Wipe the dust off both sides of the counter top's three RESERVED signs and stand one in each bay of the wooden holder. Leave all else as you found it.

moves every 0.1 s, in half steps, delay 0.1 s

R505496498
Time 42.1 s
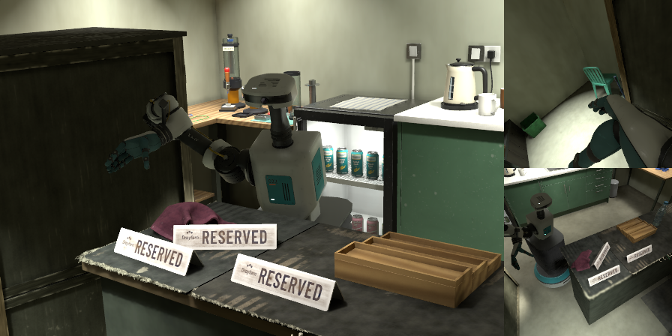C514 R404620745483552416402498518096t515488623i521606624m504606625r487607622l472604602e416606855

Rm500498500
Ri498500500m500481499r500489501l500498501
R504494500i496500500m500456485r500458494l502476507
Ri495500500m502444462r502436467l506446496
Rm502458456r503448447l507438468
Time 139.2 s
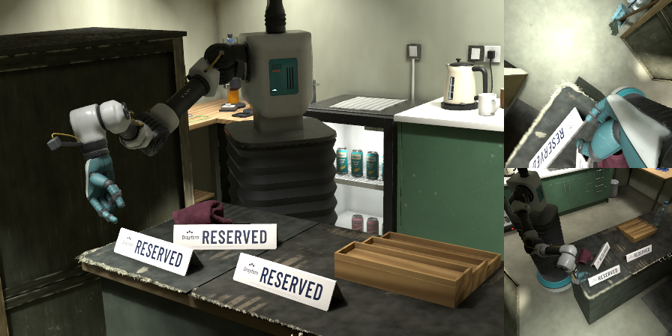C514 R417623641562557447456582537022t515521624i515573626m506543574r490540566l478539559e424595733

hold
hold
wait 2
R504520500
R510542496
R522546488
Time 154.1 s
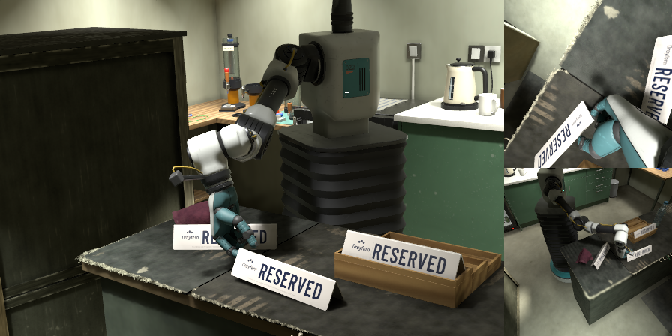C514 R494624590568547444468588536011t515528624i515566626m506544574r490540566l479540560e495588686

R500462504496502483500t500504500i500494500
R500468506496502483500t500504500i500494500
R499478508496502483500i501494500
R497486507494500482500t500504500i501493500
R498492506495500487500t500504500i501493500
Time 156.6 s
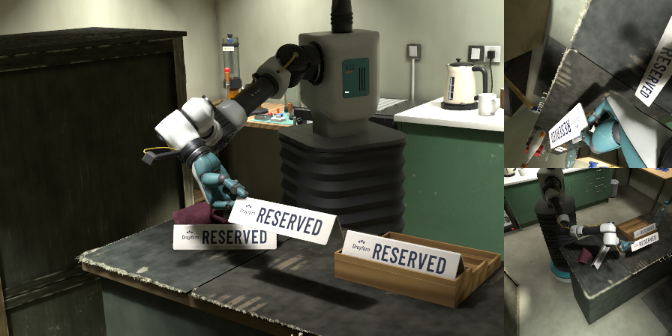C514 R492601591575506434505599514000t515538623i516552625m506545563r490542556l478542551e473587699

R505494504 B504531502
B506545502
B508555503
B509559503
B508557503
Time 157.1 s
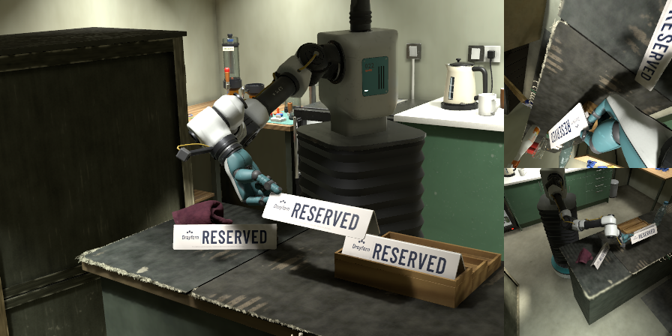C514 R517600597576506435504599514000t515538623i516552625m506545563r490543556l478542551e495587704

R494500500499500497500 B507548502
R489502500 B505533502
B503517501
hold
hold
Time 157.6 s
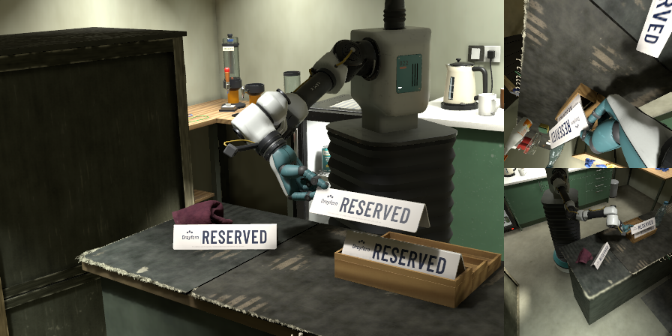C514 R533600600576505435505599514000t515538623i516552625m506545563r490543556l478542551e511586707

hold
hold
hold
hold
R502494505500500500500
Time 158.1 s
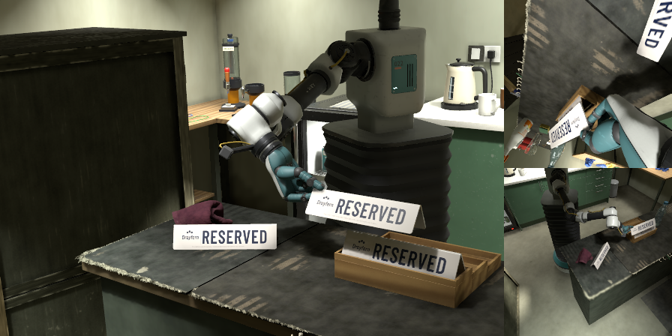C514 R532600599576505436505599514000t515538623i516552625m506545563r490543556l478542551e510587707

hold
hold
hold
R527496509503500499500
R557494515505498498500
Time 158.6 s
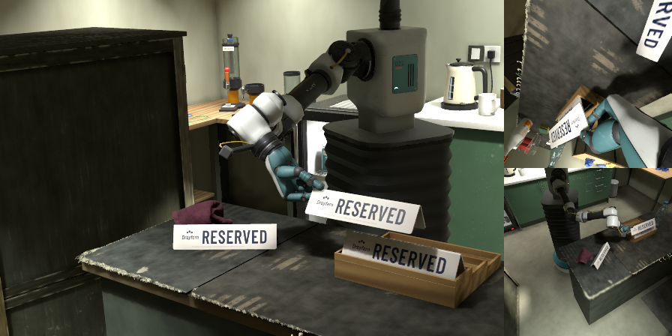C514 R534600600576506436506599515000t515538623i516552625m506545563r490543556l478542551e510587707

R585494520510498497500
R597494521512498498500
R604498521513496499500
R596500520514496502500
R569502516517498507500
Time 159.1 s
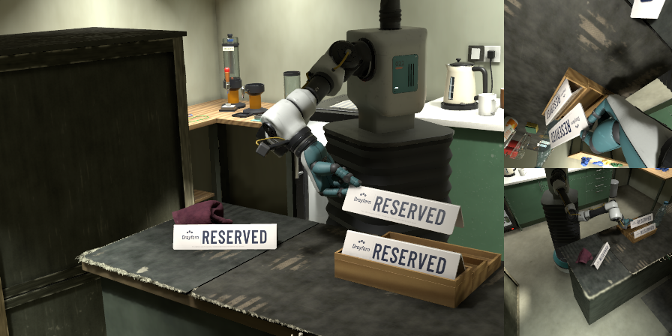C514 R555601604578512438505597525000t515538623i516552625m506545563r490543556l478542551e517594706

R541504510518500514500
R517504505517500518500
R507504503515498517500
hold
hold
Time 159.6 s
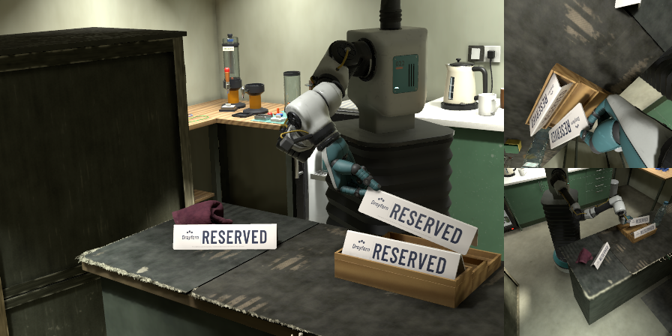C514 R560603605576529441493592537000t515538623i516552625m506545563r490543556l478542551e528595700

R500496504499500502500t508537479i509463476
hold
hold
hold
R501514503501502498500
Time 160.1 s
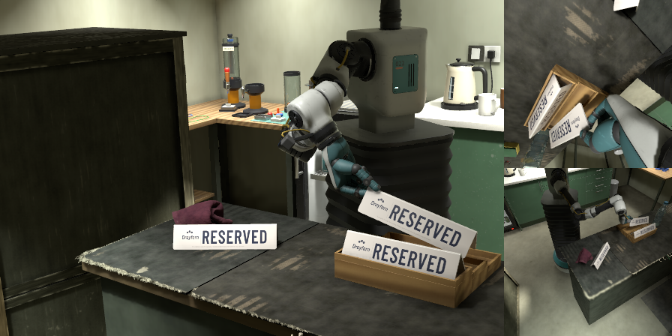C514 R560603605575530441493592537000t516538623i516552625m506545563r490543556l478542551e528595700

R501530503
R501540503
R501536503501500503500t504529487i506471484
R501532503501498507500t502510497i502489496
R504526502499496513500t500499500i500501500
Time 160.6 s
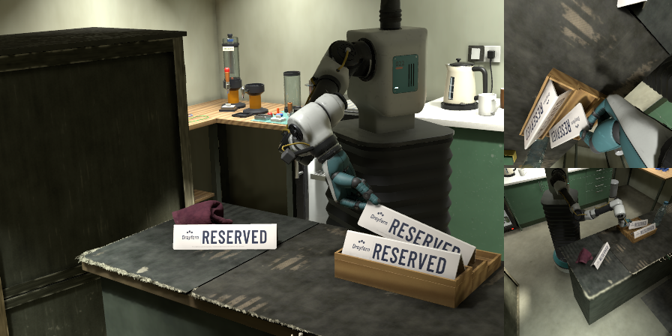C514 R560613605575532442491592539000t516537624i517553625m506545563r490543556l478542551e529598701

R504522500498494516500t500497500i499503500
R504522500499494519500t500500499i500500499
R504520500499496519500t500499500i500501500
R504518500499496517500t500494500i499508500m500500502r500499501l500499501
R504516500499494517500t500487500i499515499r500499502l501497503
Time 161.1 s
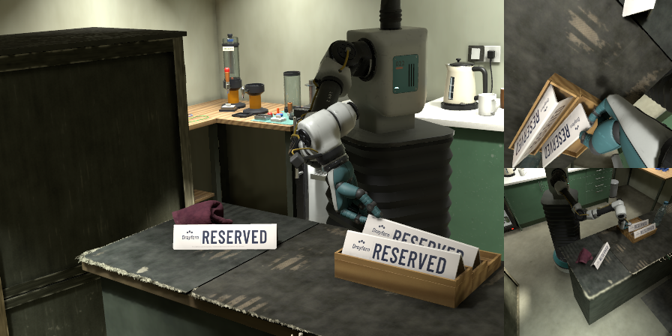C514 R561619604572541445477590537002t516534624i516557626m506545563r490543556l478542551e536601700

R506514500499494517500t500488501i499516499m500499507r500498506l500499504
R506510500499496519500t499495501i499513499m500499504r500499504l500499503
R508508501499496519500i499507499m500499508r500499507l500500506
R506504500499494517500t500502500i499500500r500499505
R508502501498494514500i500495501
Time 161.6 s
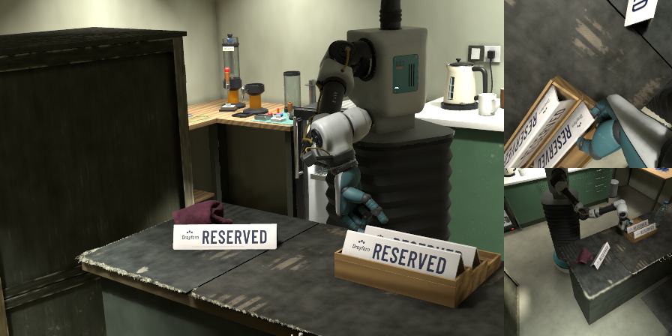C514 R562623604568552448461586535019t515524625i514574624m507543572r490541564l478539558e543601698

R504498502498498510500m500500502
Ri501496501r500500501
hold
Ri500498500
hold
R494496508
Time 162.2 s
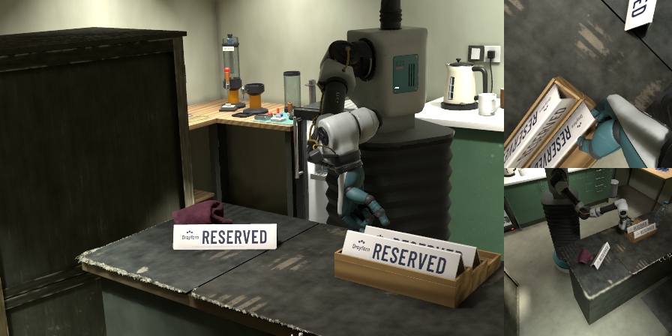C514 R562623604566554448457584534016t515525624i515569626m507543574r490540566l478540559e545602698

R481494520
R468486530
R465474533500498500500
R469454528500498496500
R482430518498500488500
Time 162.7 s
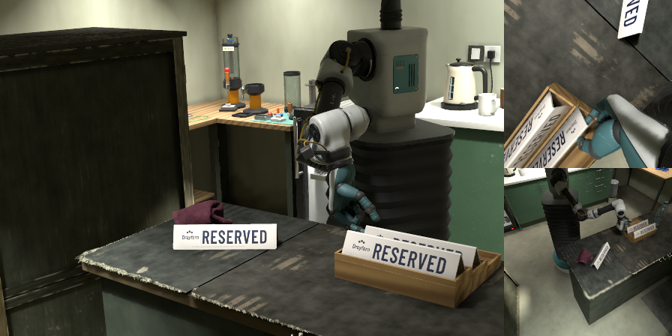C514 R556621609566554448457584533016t515525624i515568626m507543574r490540566l478540559e535602701

R492420510495500481500
R500428504494500478500
R501450503497500481500
R502472501
hold
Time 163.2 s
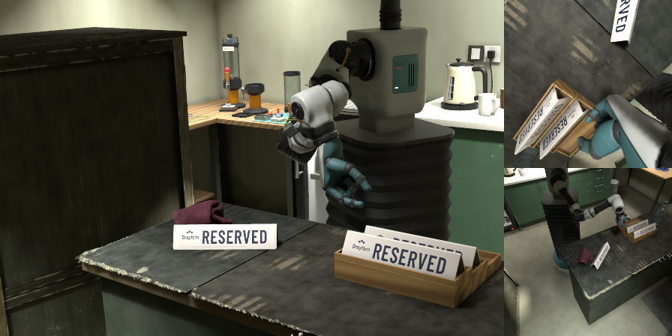C514 R554605610573543447470590531016t515525624i515568626m507543574r490540566l478540559e526596701

R503498503
hold
hold
B499498500
B497493500
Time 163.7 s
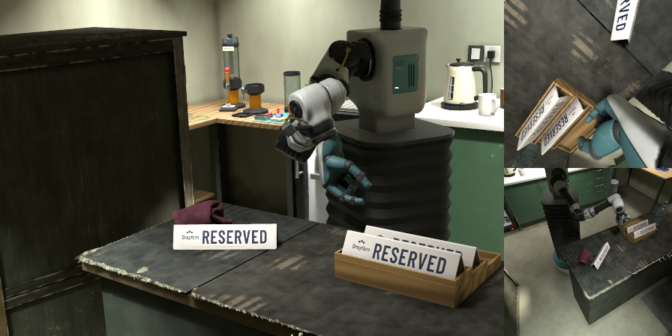C514 R554605610573542447470590531016t515525624i515568626m507543574r490540566l478540559e526596701

B494488500
B491483500
B489478499
B487474499
B485470499
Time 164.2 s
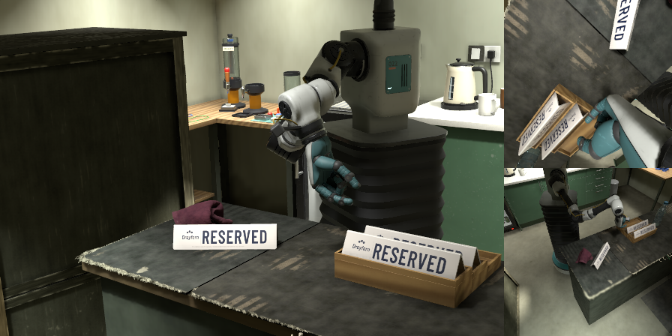C514 R543605611573542447470590531016t515525624i515568626m507543574r490540566l478540559e515596702

B483467500
B482464500
B481462500
B481460499
B480459499
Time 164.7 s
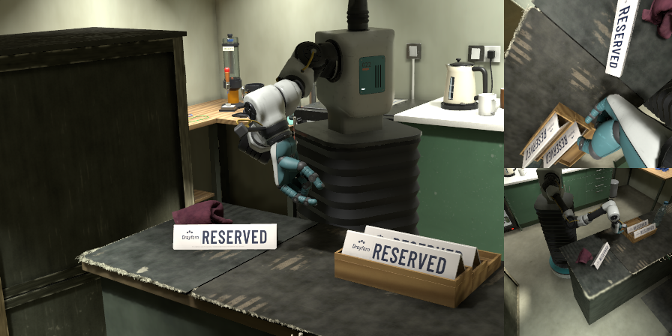C514 R525605612573542447471590531016t515525624i515568626m507543574r490540566l478540559e495596704

B480458499
B480459499
B480460499
B481462500
B482465500
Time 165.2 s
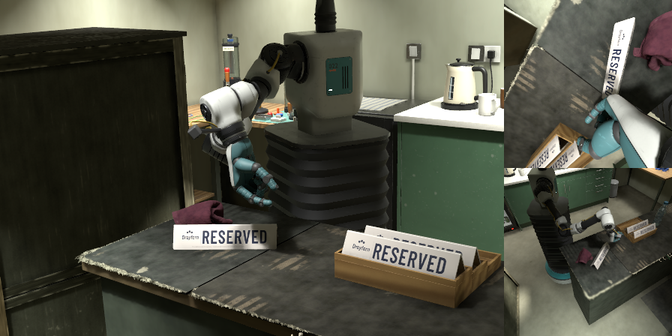C514 R499605614573542446471590531016t515525624i515568626m507543574r490540566l478540559e472596706

B484468499
B486471499
B488474500
B489479500
B491483500
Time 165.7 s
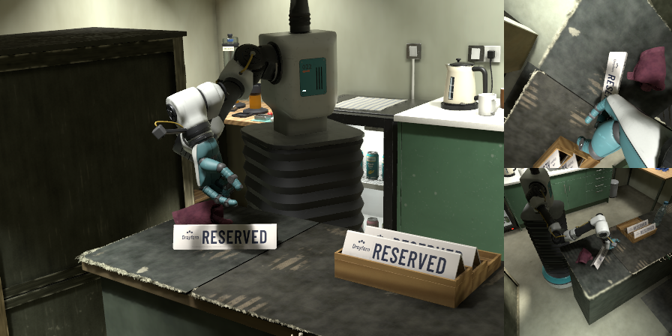C514 R484605615573542446471590531016t515525624i515568626m507543574r490540566l478540559e456596707

B494489499
B497494500
hold
hold
hold
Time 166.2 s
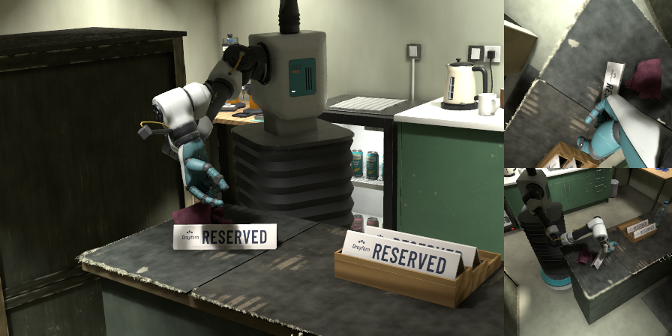C514 R480605616573542446471590531016t515525624i515568626m507543574r490540566l478540559e453597707

hold
hold
hold
hold
hold
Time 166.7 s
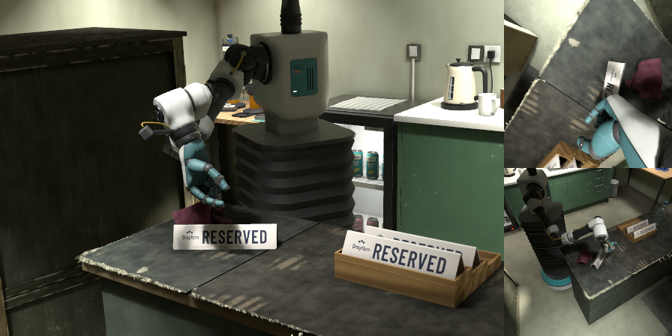C514 R479605615573542446471590531016t515525624i515568626m507543574r490540566l478540559e452596707

hold
R482496517499492502500i500501500
R462498530500482506500t500499500
R441498543501472509500
R435498549500468511500t500498500i500502500
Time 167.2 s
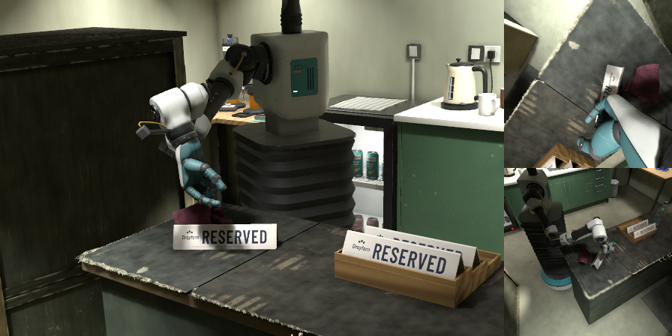C514 R475606619576544452466589529016t515525624i515569626m507543574r490540566l478540559e445594710

R434498551500466511500
R434500551500464511500t500498500i500502500
R436500551500464511500
R434502551499466513500t500498500i500502500
R436508551499466513500i500501500
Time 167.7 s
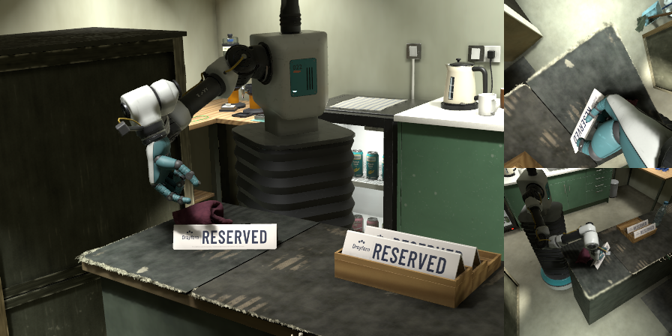C514 R458607632582552476451586516020t515522624i515571626m507543574r490540566l478540559e430585719

R439520548500468511500i500501500
R454538537501476507500t500499500
R474554522500486504500
R492560510
R500556504
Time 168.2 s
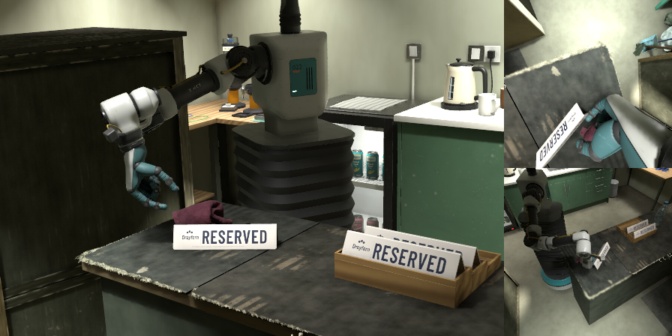C514 R446616641582557493443582505022t515521624i515573626m507543574r490540566l478540559e423581726

R503534503
hold
hold
hold
hold
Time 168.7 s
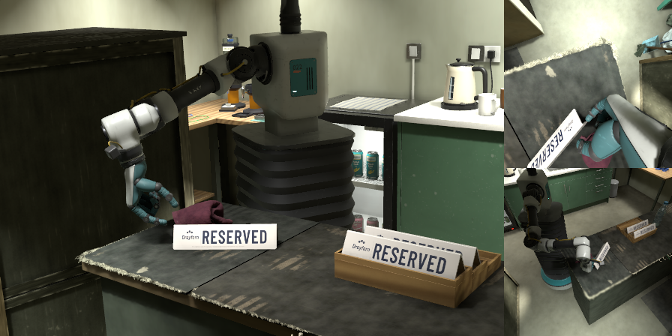C514 R446622641582557492443582505022t515521624i515573626m507543574r490540566l478540559e423582726

R508520501
R514542502
R526546500
R535528499
R544512499
R542502498t500505500i500495500
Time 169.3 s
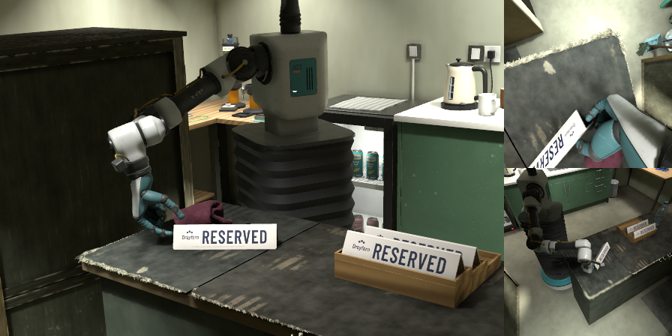C514 R451631640582557493443582505022t515521624i515573626m507543574r490540566l478540559e427590726

R527488498502500494500
R509476499505500489500t500505500i500494500
R497468501506500485500t500504500i500495500
R495462502507500483500t500504500i500494500
R497462503507502483500t500504500i500495500
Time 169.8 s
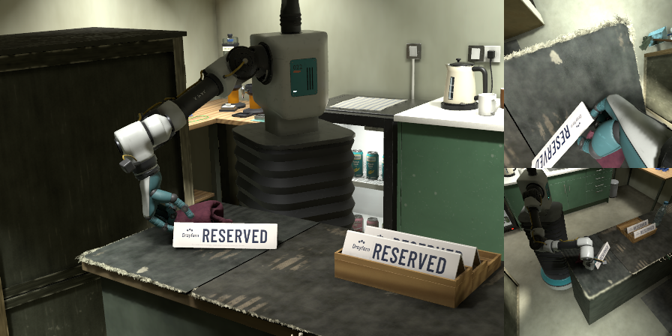C514 R455626640587550495451587508012t515528624i515566626m507543574r490540566l478540559e429589723

R497462501507502483500t500504500i500493500
R497466501506502485500t500504500i501493500
R499472502506500485500t500504500i501492499
R498482504506500485500t500504500i501492499
R498490504506502485500t500504500i501493499
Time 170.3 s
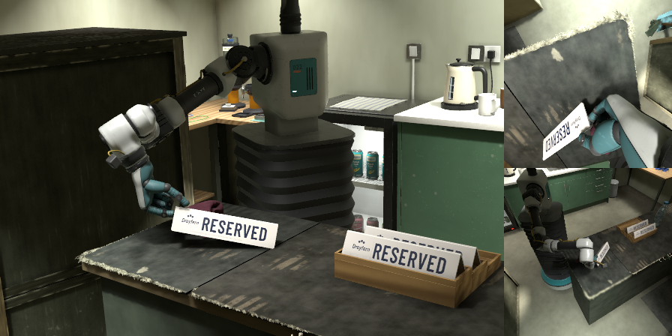C514 R455619640592539496462591514002t515533624i516557626m507543574r490540566l478540559e430586720

R500494504504502491500t500504500
Rt501514495i502486494m500500499r500500499
Rt503529487i505472485m500500497r500500497l501500498
Rt505539478i508463475
R501496503i508465476m500500497r500500497l501501497
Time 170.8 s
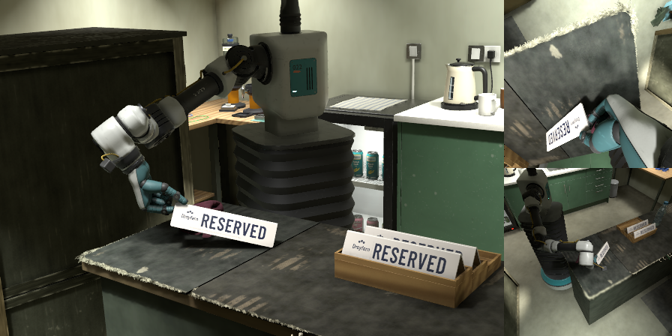C514 R454618640594534496467593516000t515537624i517553625m507543572r490540564l479540558e430586720

Rt505534482i507466479m500500497r500500497
Rt504526488i505472485m500500497l501500498
R501486503500500494500t503519493i503479491m500500497r500500497l500500498
R498468504498502484500t503516494i503482492m500500497l500500498
R496448505497504477500m500500497r500500497l500500498
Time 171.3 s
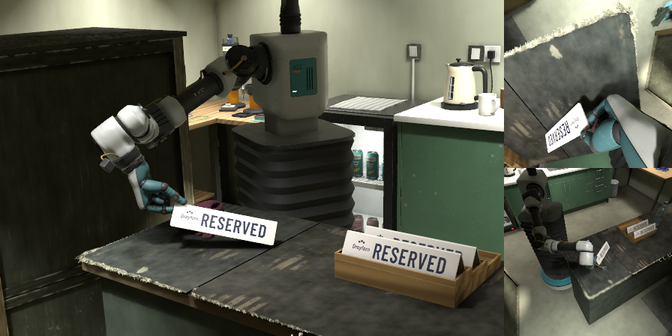C514 R454617640595532496469594516000t515537624i518553626m507543568r490540560l479540555e429585720

R495436507497504471500m500500497r500501497l500501498
R495432507496504468500
R497438507497504471500t504523491i503479490m500501498l500501498
R498454506498504480500t505527488i504476487m500501498r499501499
R500476504498502488500t505531485i505472484
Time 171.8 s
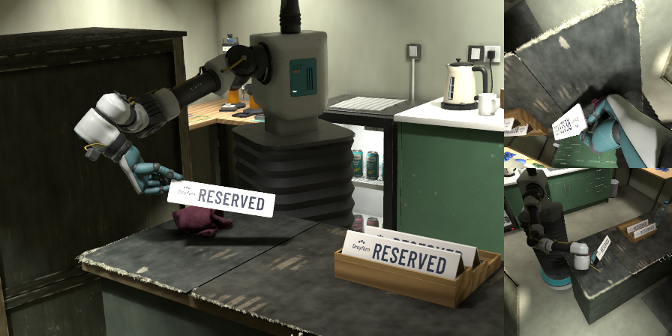C514 R453601640599507492494599515000t515536624i517552625m507544564r490541557l478541551e424578722

Rt506534482i506469481m500501499r500501499
Rt507537479i507466478r500502499
Rt507539478i508465476
hold
Rt507538479
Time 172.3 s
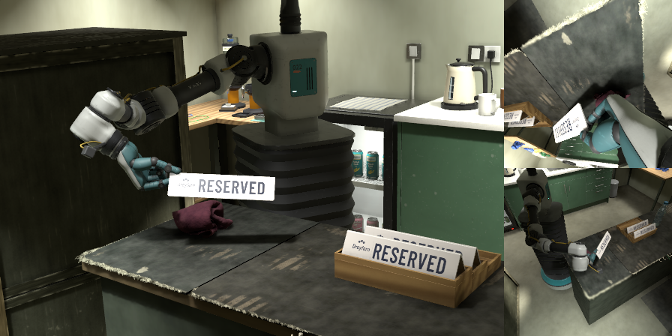C514 R453600640599505491496599514000t515537624i517552625m507545563r490543556l478542551e424577722

R504496506
hold
hold
hold
hold
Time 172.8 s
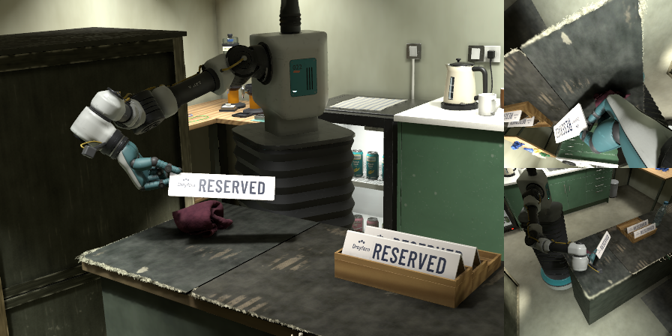C514 R453600640599505491496599514000t515536624i517551625m507545563r490543556l478542551e424577722

B501507500
B501518500
B502532500
B503544500
R513492510500500500500 B505555499
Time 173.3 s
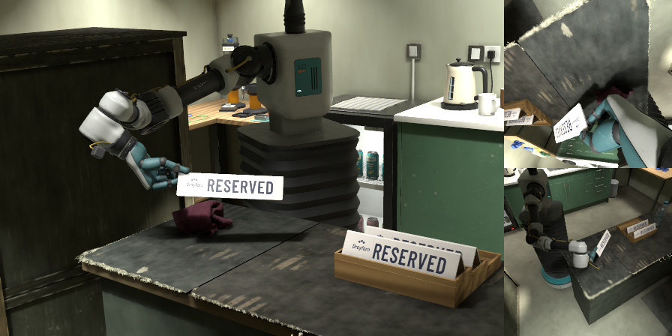C514 R462601643600505492496599514000t515536624i517551625m507545563r490543556l478542551e434577726

B505562499
Rt508539478i508466477 B505566499
B505567500
B505565499
B505560499
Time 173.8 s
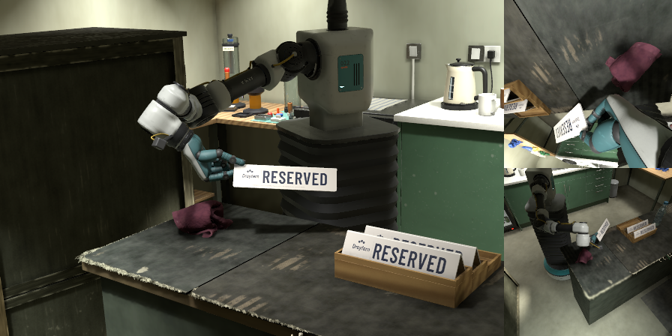C514 R498600655599505491496599514000t516536624i517551625m507545563r490543556l478542551e466577736

B504553499
B503544500
B502533500
R497498501 B501519500
hold
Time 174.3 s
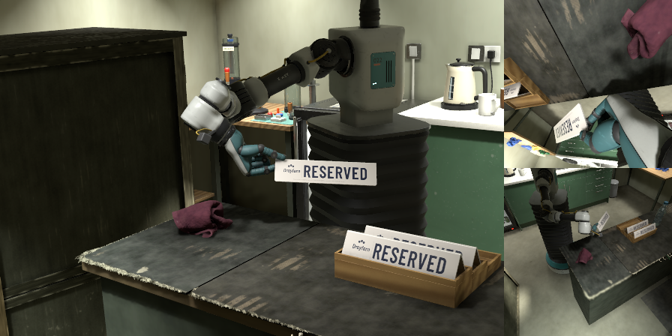C514 R515600661599505491496599514000t516536624i517551625m507545563r490543556l478542551e486577742

hold
hold
hold
hold
hold
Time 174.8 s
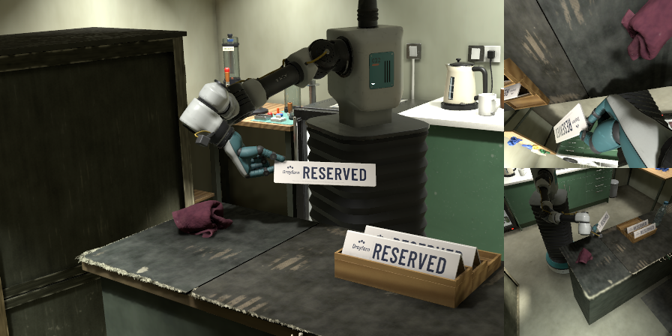C514 R514601660599505491496599514000t516536624i517551625m507545563r490543556l478542551e485577742

hold
hold
hold
hold
R527496487501508498500
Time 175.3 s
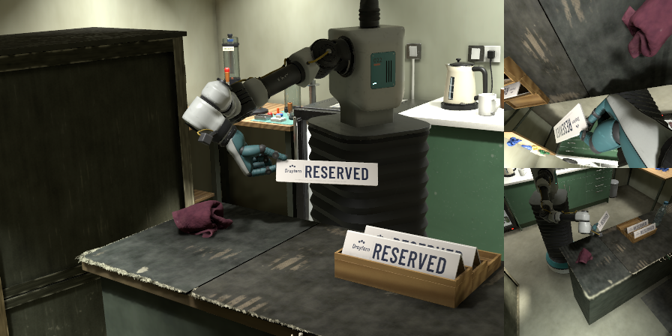C514 R514601660599505491496599515000t516536624i517551625m507545563r490543556l478542551e486577742

R556496469503516497500
R584496454506524496500
R595496444506530496500
R601498440506532496500
R601498438507532494500
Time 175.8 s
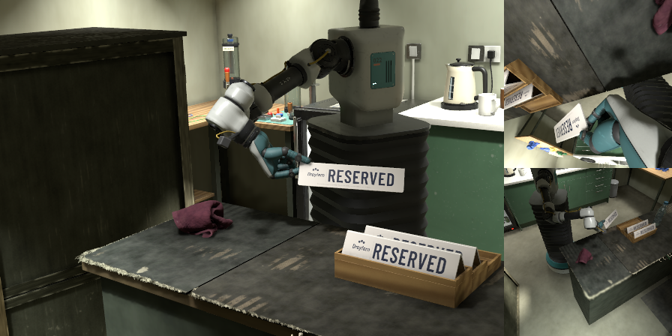C514 R533601648596504472502598519000t516536624i517551625m507545563r490543556l478542551e491585739

R601496438507532494500
R601496438507532494500
R601496438506532496500
R603498439508532497500
R601498440508532497500
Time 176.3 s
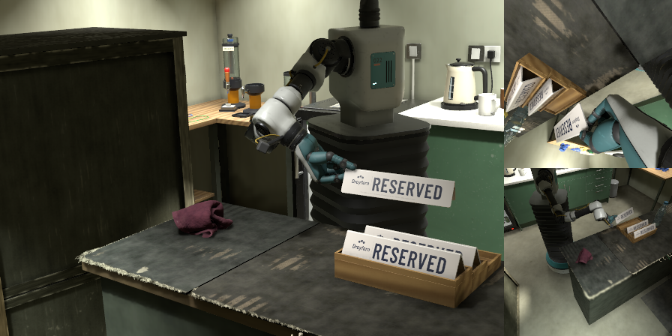C514 R557600631585503447511597523000t516536624i517551625m507545563r490543556l478542551e512598729

R595502444509530499500
R570510457512524507500
R545518475515516515500
R519522491516508519500
R506520500514502519500
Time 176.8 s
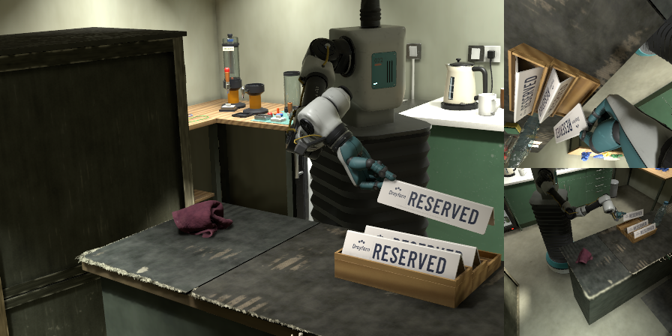C514 R573605621574516434509594532000t516536624i517551625m507545563r490543556l478542551e535600721

R500512504
hold
R503496503500502500500
hold
R503496503500500500500i508466478
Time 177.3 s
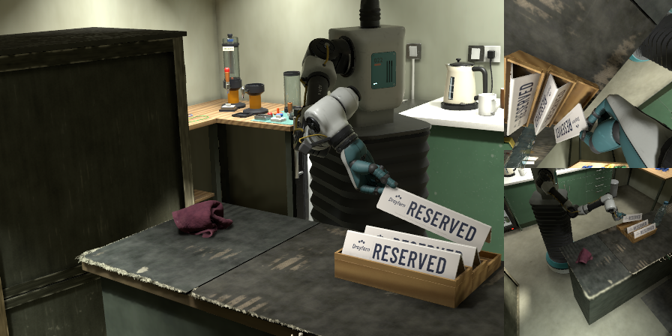C514 R573607621572522435504593536000t516536624i517551625m507545563r490543556l478542551e538599720

R501500503497498503500
R501510503489496506500
R503518503487496505500
R503526503492498503500
R501526503495500502500
